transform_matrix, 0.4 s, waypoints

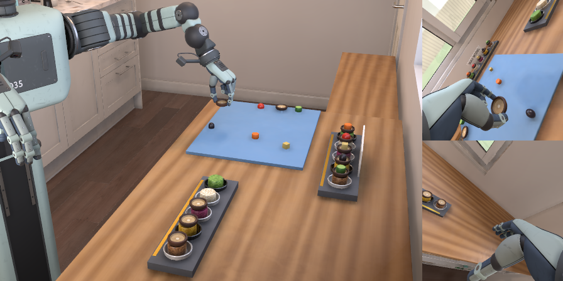R 511 -234 285, 0 0 -100, 100 0 0, 81, tips 13 -10 103, 18 89 104, 3 90 105, -11 90 102. L 304 495 94, 0 0 -100, -99 -15 0, 20, tips 13 -16 104, 13 -62 105, 5 -37 58, -8 -35 51. Base. Camera 1221 -558 639, -61 66 -43, 74 67 0
right matrix: 0.000 1.000 -0.003 0.511 1.000 0.000 -0.001 -0.234 -0.001 -0.003 -1.000 0.285; gripper: 0.081; thumb: 0.013 -0.010 0.103; index: 0.018 0.089 0.104; middle: 0.003 0.090 0.105; ring: -0.011 0.090 0.102
left matrix: 0.147 -0.989 0.002 0.304 -0.989 -0.147 0.002 0.495 -0.002 -0.002 -1.000 0.094; gripper: 0.020; thumb: 0.013 -0.016 0.104; index: 0.013 -0.062 0.105; middle: 0.005 -0.037 0.058; ring: -0.008 -0.035 0.051
base: 0.000 0.000 0.000

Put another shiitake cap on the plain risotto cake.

right matrix: 0.000 1.000 -0.002 0.511 1.000 0.000 -0.001 -0.234 -0.001 -0.002 -1.000 0.285
left matrix: 0.146 -0.989 0.003 0.393 -0.989 -0.146 -0.001 0.377 0.001 -0.003 -1.000 0.095; gripper: 0.005; thumb: 0.013 -0.022 0.104; index: 0.013 -0.057 0.105
